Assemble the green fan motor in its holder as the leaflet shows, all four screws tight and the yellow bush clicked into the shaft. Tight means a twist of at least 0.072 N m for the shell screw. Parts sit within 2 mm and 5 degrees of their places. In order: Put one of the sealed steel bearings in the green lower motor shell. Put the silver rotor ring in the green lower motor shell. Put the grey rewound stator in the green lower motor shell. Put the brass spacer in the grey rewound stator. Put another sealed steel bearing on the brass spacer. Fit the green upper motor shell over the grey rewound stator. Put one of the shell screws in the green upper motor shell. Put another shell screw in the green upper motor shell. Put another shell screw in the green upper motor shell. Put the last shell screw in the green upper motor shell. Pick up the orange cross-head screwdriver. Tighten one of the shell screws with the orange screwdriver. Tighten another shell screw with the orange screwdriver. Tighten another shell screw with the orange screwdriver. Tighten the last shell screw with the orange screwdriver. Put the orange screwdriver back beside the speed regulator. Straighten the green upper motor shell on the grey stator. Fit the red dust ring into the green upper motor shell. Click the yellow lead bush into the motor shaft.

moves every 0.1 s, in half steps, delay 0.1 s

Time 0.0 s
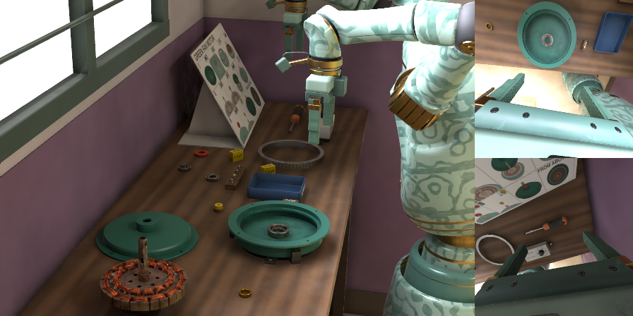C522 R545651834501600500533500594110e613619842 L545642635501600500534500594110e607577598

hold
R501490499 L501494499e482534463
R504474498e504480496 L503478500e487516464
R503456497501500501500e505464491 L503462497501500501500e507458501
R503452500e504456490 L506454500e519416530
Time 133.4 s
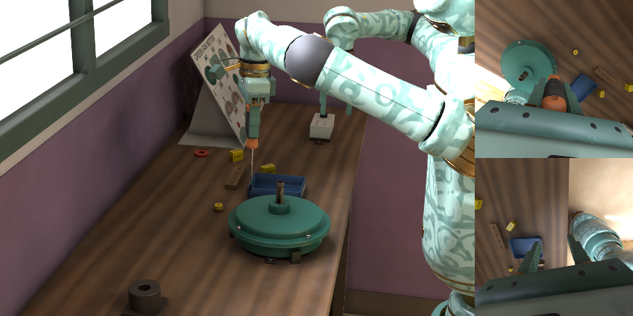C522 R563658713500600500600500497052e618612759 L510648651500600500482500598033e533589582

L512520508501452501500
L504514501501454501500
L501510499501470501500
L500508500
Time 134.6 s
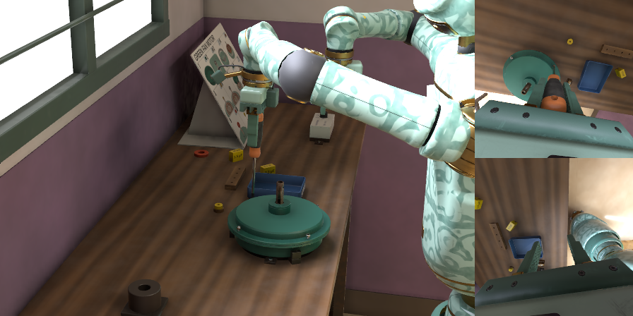C522 R563658713500600500600500497052e618612759 L512654652499600500535500594033e531596582

L503500503498622496500
L504500501498612496500
L503500500500572497500
hold
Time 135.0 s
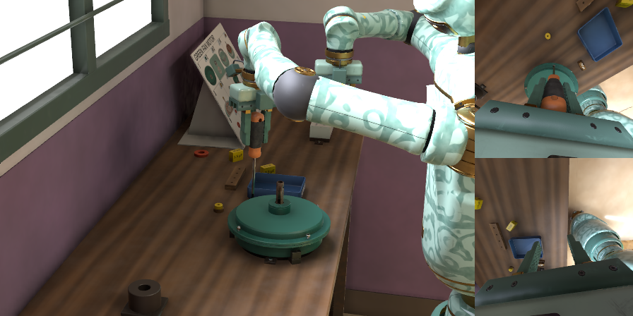C522 R563658713500600500600500497052e618612759 L512654652499600500593501537033e529604583

hold
hold
L504502501499548499500
L504506501497596497500
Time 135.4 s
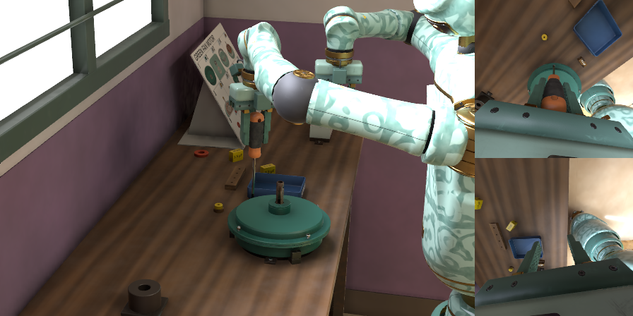C522 R563658713500600500600500497052e618612759 L512654652500600500596500529033e528606582

L506506500498618496500
L504506498498622496500
L504506498498622496500
L503506500497626497500
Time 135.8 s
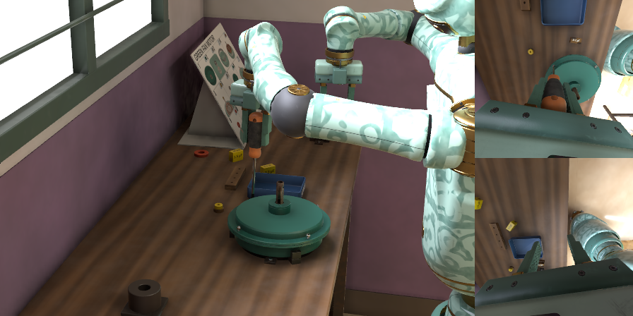C522 R563658713500600500600500497052e618612759 L513654652499600500585500447033e528613583

L503506500497624497500e502550513
L503506500497616497500e503538505
L501506499500572497500
L501506499501528499500
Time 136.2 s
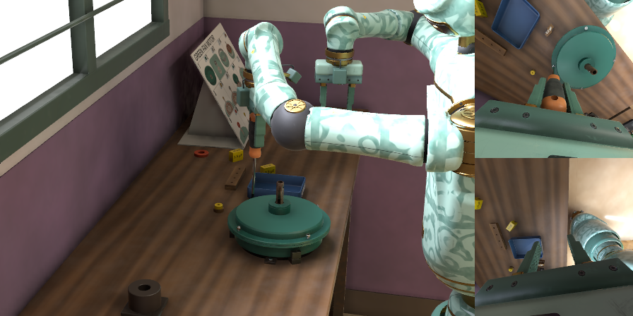C522 R563658713500600500600500497052e618613759 L513654652500600499517499401033e528620586

L501506501501506499500
L501506501
L501506501501508499500
L501506499501546499500e498508496
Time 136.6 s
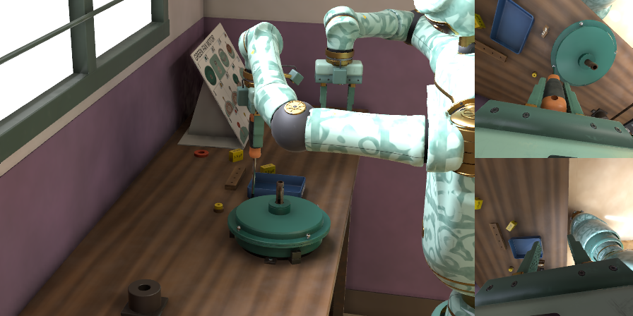C522 R563658713500600500600500497052e618612759 L513654652500600499511499401033e528621586

L500504497500586497500e498506496
L499504499499610499500e498504496
L500504500499620499500e500504497
L500504500499624499500e500506500
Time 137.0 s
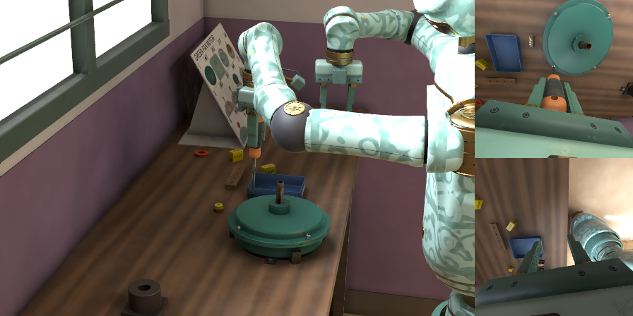C522 R563658713500600500600500497052e618613759 L513654652500600499449499414033e528621585

L500504500499614499500e500508497
L499504501500574497500
L499504501501530499500
hold
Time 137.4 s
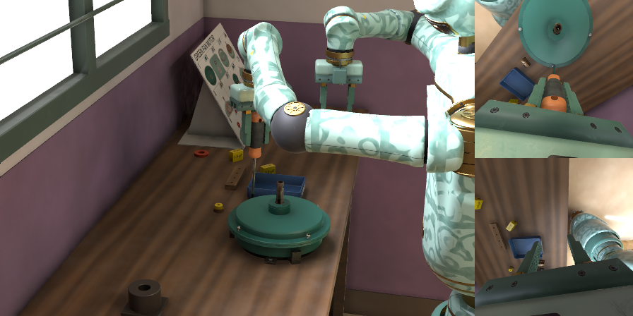C522 R563658713500600500600500497052e618613759 L512654652500600499407500463033e528621585

hold
L503496500503450500500
L503490500504400501500
L503490500504380501500
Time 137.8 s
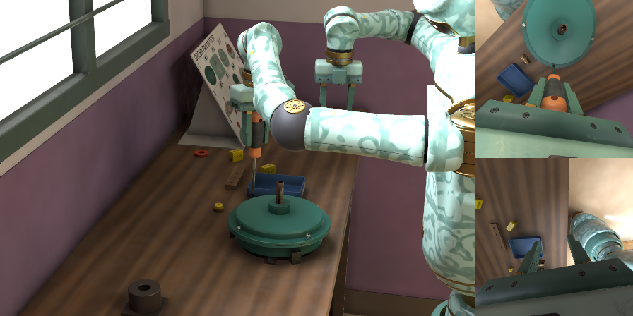C522 R563658713500600500600500497052e618613759 L512654652500600499418500443033e528620585

L504492498503378503500
L501496499501378501500
L500498500501376501500
L500498500501376501500
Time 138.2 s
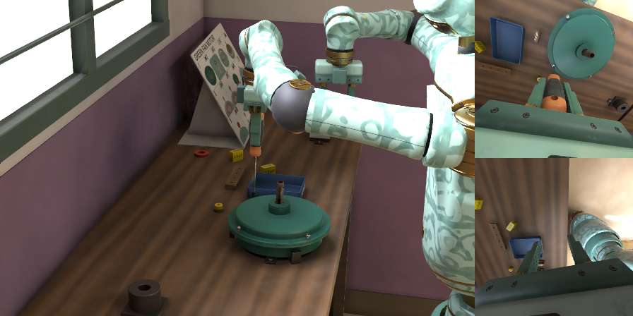C522 R563658713500600500600500497052e618612759 L513653652500600500494500400033e528610582

L503496500503378503500
L501496499503380503500
L500498500504378501500
L500498500503380500500
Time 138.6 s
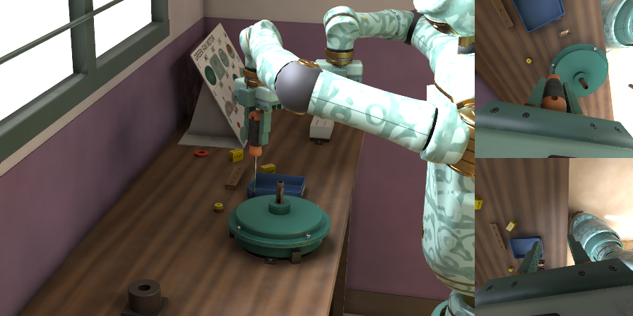C522 R563658713500600500600500497052e618612759 L513653652500600500574500433033e529601582

L500498500501376501500
L500498500501376501500
L500498500503378503500
L500498500503378503500
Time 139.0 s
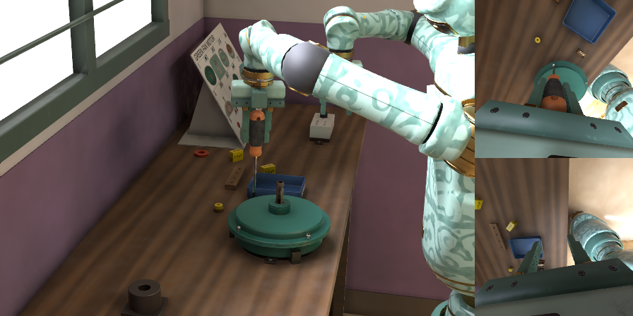C522 R563658713500600500600500497052e618612759 L513653652500600500599500517033e532593583

L499498499504378501500
L499496499504378501500e507484504
L499498499501376501500e501500499
L499500499501376501500e499504504
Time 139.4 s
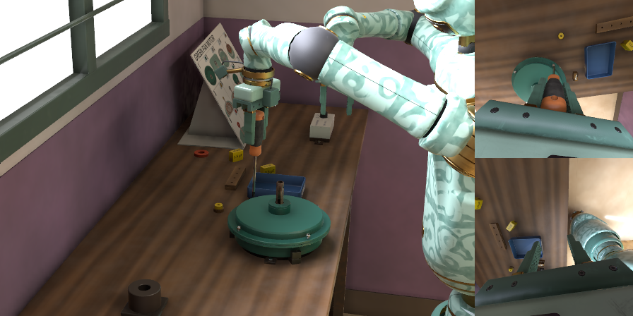C522 R563658713500600500600500497052e618612759 L512653652500600500549500587033e535586584

L500502500503380503500e500500500
L501504499503392503500e501496499
L503510497504410501500e496506496
L500508497503442500500e496506499
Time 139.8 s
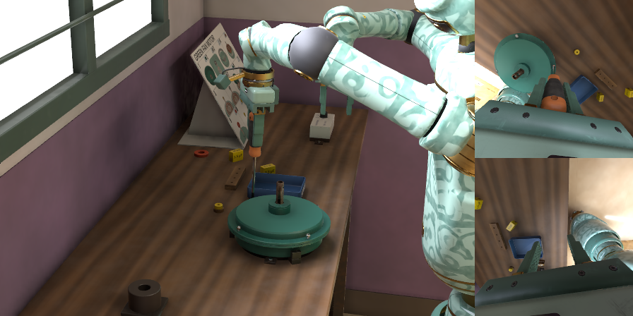C522 R563658713500600500600500497052e618612759 L512654652500600500469500595033e535587585

Le496506499
L501504501500532500500
L503504503500578500500
L501504501499608499500
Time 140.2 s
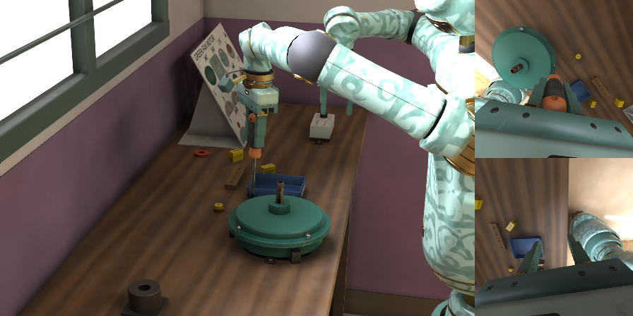C522 R563658713500600500600500497052e618612759 L512654652499600500468500595033e534588584

L501504501498618496500
L503504503498624496500
L504504501497624497500
L504504501498626496500
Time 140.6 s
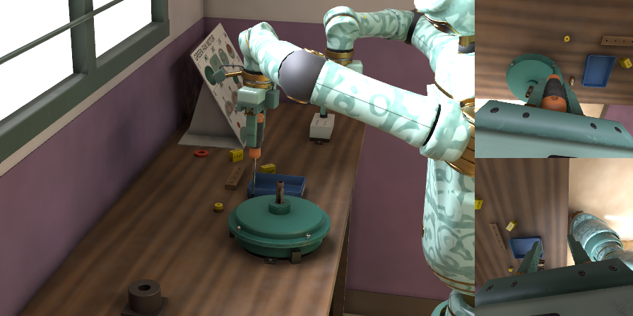C522 R563658713500600500600500497052e618612759 L512654652499600500550501587033e531596583

L506504500498626496500
L506504500498626496500
L506504500498626496500
L504504498497626495500
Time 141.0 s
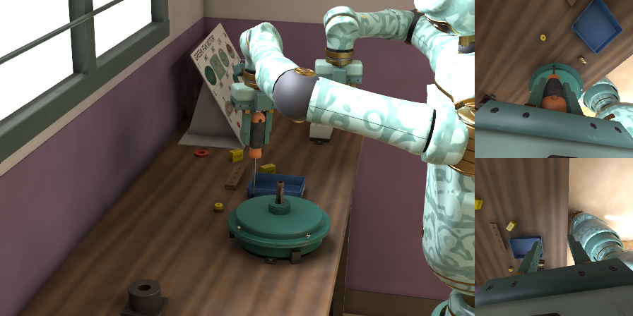C522 R563658713500600500600500497052e618612759 L513654652499600500599501516033e529605582

L504504498497626495500
L504504498497626495500
L504504498496626496500
L504504498497626497500
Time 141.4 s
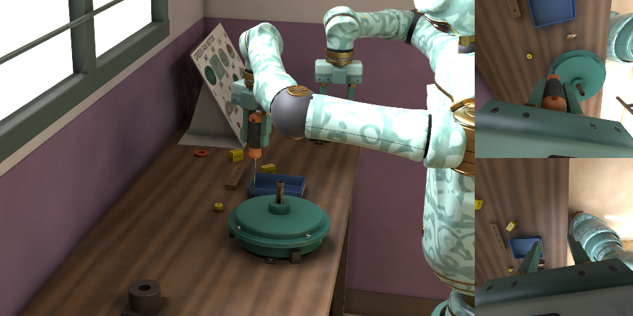C522 R563658713500600500600500497052e618612759 L513654652499600500573501432033e528613583

L503504497497626497500
L503504497498626496500
L500504497497624497500e500526506
L499504499497624497500e499508501
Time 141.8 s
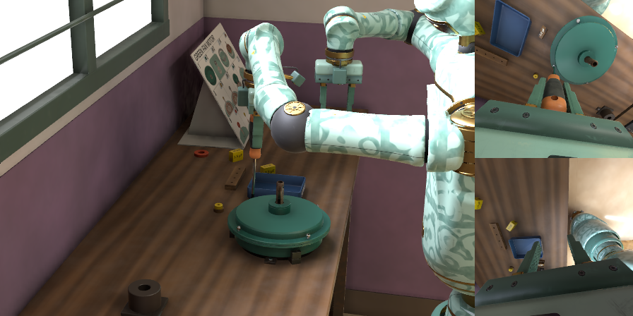C522 R563658713500600500600500497052e618612759 L513654652499600500492500400033e528621585

L499504499497626497500e500504500
L499504499497624497500e500504500
L500504500499616499500e500508500
L500504500499576499500
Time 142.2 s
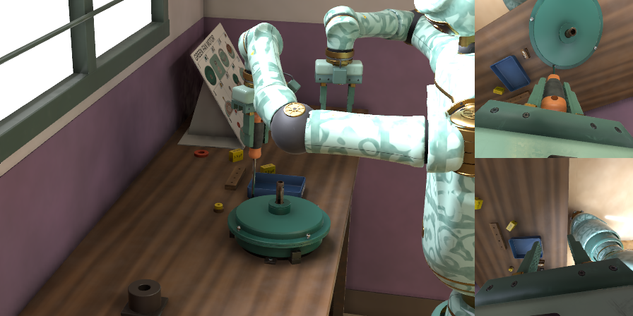C522 R563658713500600500600500497052e618612759 L512654651499600499418499443033e528621585

hold
L500504500501506499500
hold
L500504500501494499500
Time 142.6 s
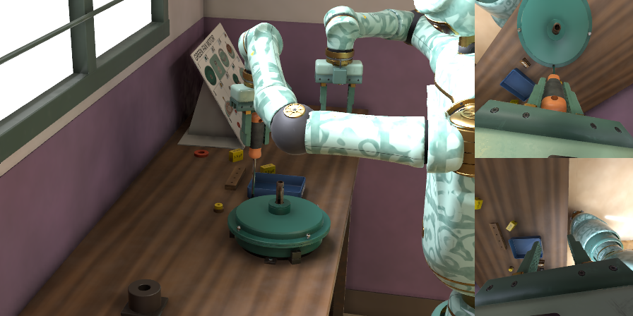C522 R563658713500600500600500497052e618612759 L512654651499600499407499463033e528622585

L501496501503452500500
L503490500504406501500
L501490499504384501500
L501492499504378501500
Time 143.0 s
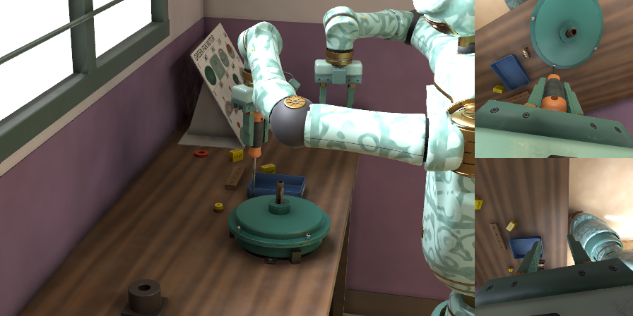C522 R563658713500600500600500497052e618613759 L512654652500600500433500426033e527618584

L501496499501378501500
L503498500501378501500
L503498500501380501500
L501498501504378501500
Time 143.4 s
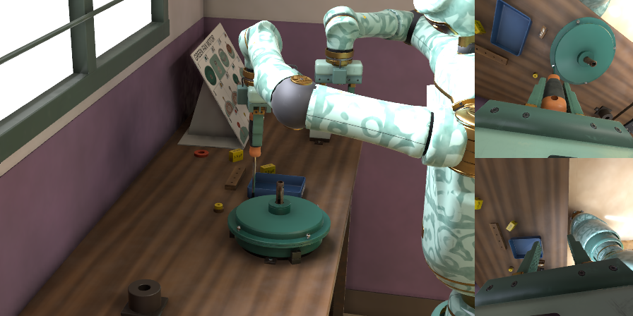C522 R563658713500600500600500497052e618612759 L513653652500600500516500401033e528608582

L501498501504378501500
L500498500501378501500
L500496500501378501500
L499496501503378503500
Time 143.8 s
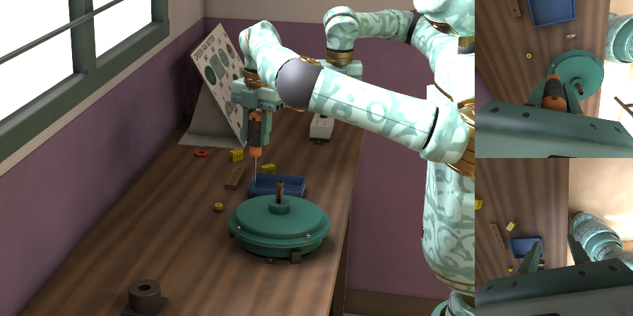C522 R563658713500600500600500497052e618612759 L513653652500600500587500451033e530599582

L500498500504378501500
L500498500503380500500
L500498500503380500500
L499496499501376501500
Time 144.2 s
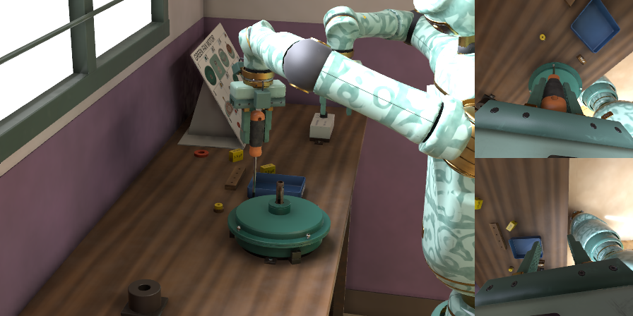C522 R563658713500600500600500497052e618612759 L513653652500600500593500538033e533591583

L499498499503378503500e510480506
L499498499503378503500e501496501
L499500499504378501500e497504495
L499500499504378501500e497504497
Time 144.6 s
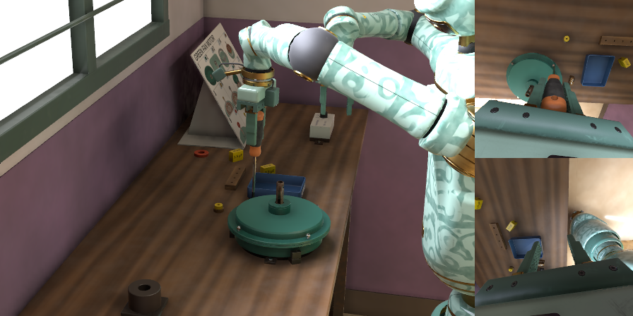C522 R563658713500600500600500497052e618612759 L512653652500600500528500596033e535587585

L500508497501392501500e499504499
L500510497501408501500e499502504
L501506499501442501500e499502501
L500506500
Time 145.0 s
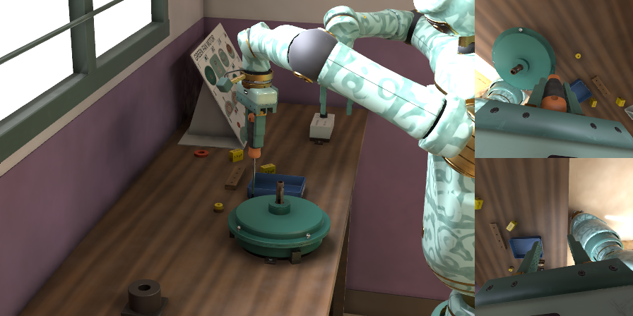C522 R563658713500600500600500497052e618612759 L512654652500600500456500590033e535587584

L500504500500530500500
L501504501499578499500
L501504501499608499500
L501504501500620497500
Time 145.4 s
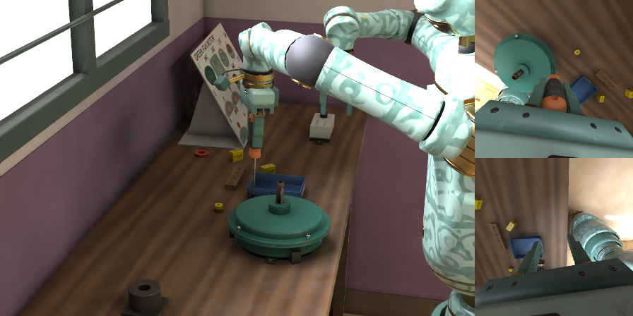C522 R563658713500600500600500497052e618612759 L512655652500600500486500599033e533590584

L503504503498624496500
L504504501497626497500
L504504501497626497500
L506504500498626496500
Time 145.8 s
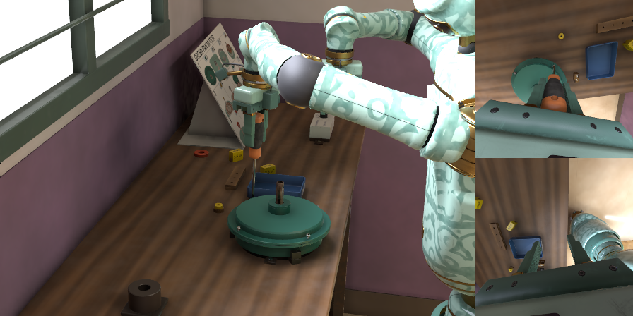C522 R563658713500600500600500497052e618612759 L512655652499600499568501573033e530598583

L506504500498624496500
L506504500498624496500
L504504498498626496500e492554503
L504504498497626495500
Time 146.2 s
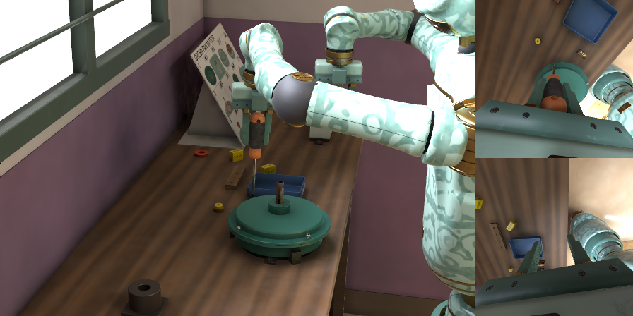C522 R563658713500600500600500497052e618612759 L513655652499600500600501493033e528607582

L504504498498626496500
L504504496497626497500
L503504497497626497500
L503504497496626496500
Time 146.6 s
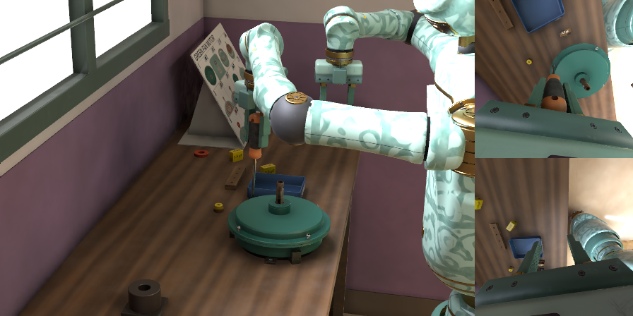C522 R563658713500600500600500497052e618612759 L513655652499600500556501417033e527616583

L501504499497626497500e503530508
L500504497497628497500e501516501
L500504497497624497500e500508500
L499504499497624497500e499504499
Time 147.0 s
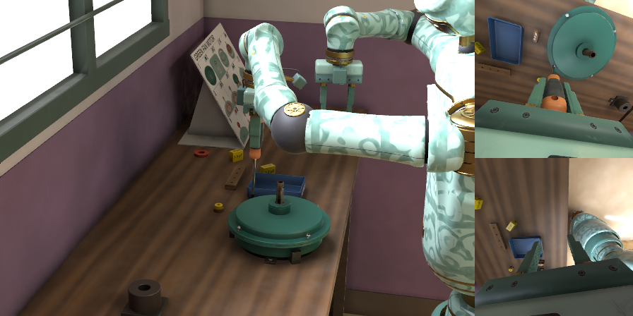C522 R563658713500600500600500497052e618612759 L513655651499600500470500405033e528621585

L499504499497626497500e500504500
L499504499499618499500e500508500
L500504500499576499500
hold
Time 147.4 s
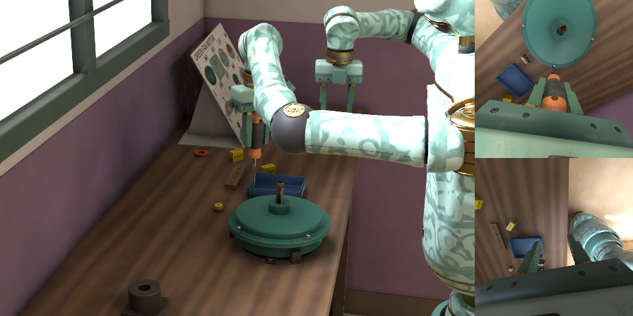C522 R563658713500600500600500497052e618612759 L512655651499600500409499458033e528621585

L500504500501506499500
hold
L500504500503494500500
L501498501503452500500
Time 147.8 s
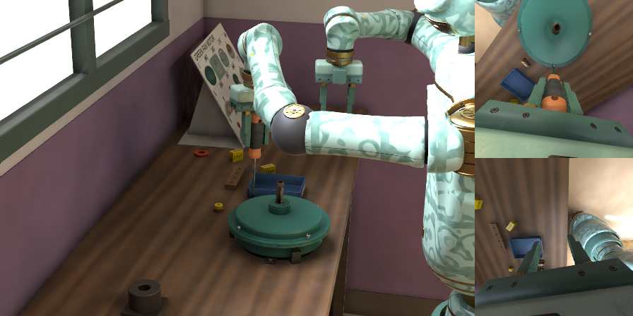C522 R563658713500600500600500497052e618612759 L512655651500600500407500462033e528622585

L501490499503408500500
L501490499503384500500
L504492498503376503500
L503496500503378503500
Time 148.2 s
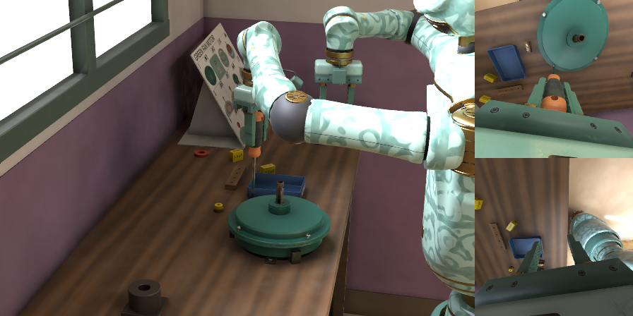C522 R563658713500600500600500497052e618612759 L512654651500600500451500413033e527615583

L501498499501378501500
L500498500503378500500
L501498501501376501500
L501496501501378501500
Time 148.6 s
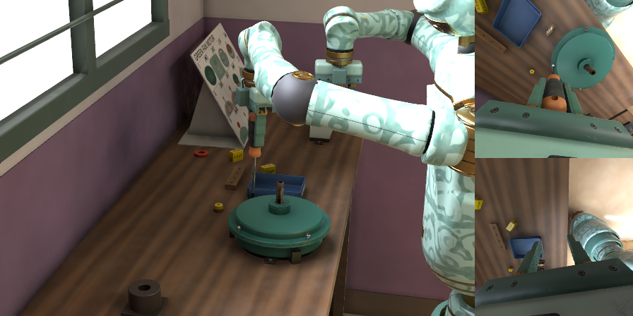C522 R563658713500600500600500497052e618612759 L513654652500600500538500407033e528606582

L501496501503378503500
L501498501504380501500
L500498500504378501500
L499498499501376501500
